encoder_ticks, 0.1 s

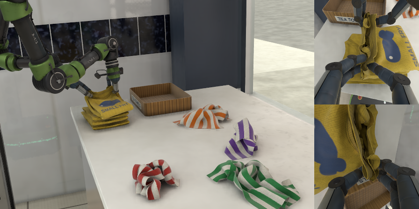R joints -35 12 99 -13 -111 -62, 467 83 139, 5 50 -87, -9 87 49, 0, tips 0 -2 144, 12 17 145, -12 12 148. L joints -46 -36 130 -6 -41 125, 350 72 138, 70 14 -70, 10 -99 -10, 1, tips 0 8 143, 12 -9 146, -12 -12 145. Torso joints 721. Base. Camera 132 -1733 644, 27 91 -30, 95 -30 -5
1654,2180,3172,1906,785,1340,0,0,-2,144,12,17,145,-12,12,148,1524,1637,3525,1985,1584,3472,1,0,8,143,12,-9,146,-12,-12,145,721,0,0,2048

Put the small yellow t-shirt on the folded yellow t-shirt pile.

1601,2212,3098,1843,783,1372,0,0,19,131,12,4,140,-12,-12,137,1591,1609,3496,2083,1655,3366,0,0,3,141,12,-3,144,-12,-8,143,721,0,0,2048
